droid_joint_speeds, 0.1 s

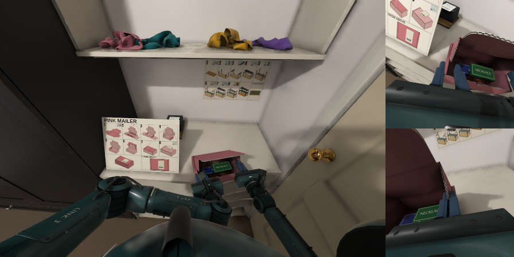R joints -14 19 -7 94 25 6 -7, 491 -271 862, 99 12 -11, 12 -99 -1, 2. L joints 49 -2 -105 91 -8 -104 110, 412 -65 892, 86 14 -49, 17 -99 2, 22. Torso joints 483. Base. Head -5 40. Camera 114 -8 1421, 76 -6 -64, -8 -100 0

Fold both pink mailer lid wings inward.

[0.00, 0.03, -0.01, -0.03, 0.01, 0.04, 0.02, 1.00, 0.44, 0.62, 0.51, 1.01, 1.05, 0.00, -0.89, 0.80, 0.006, 0.000, 0.000, 0.00, 0.00, 0.00]
